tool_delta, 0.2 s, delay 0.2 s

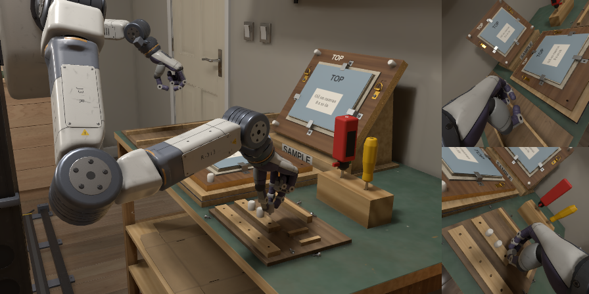R 106 422 926, 1 100 0, 68 0 73, 10, tips 16 32 124, 24 56 125, 7 58 125, -10 42 56, -22 42 51. L -165 290 1519, 0 100 0, -100 0 -1, 5, tips 18 -33 106, 18 -61 108, 6 -43 74, -10 -40 66, -21 -39 60. Base. Camera 493, 0 30 95, 100 0 0

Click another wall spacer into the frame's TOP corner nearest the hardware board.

R526566460501501501490t501512496i499495498m499493497r500501499l500500500 L500500500500500500501t500500500i500500500m500499500r500500500l500500500 B500500500
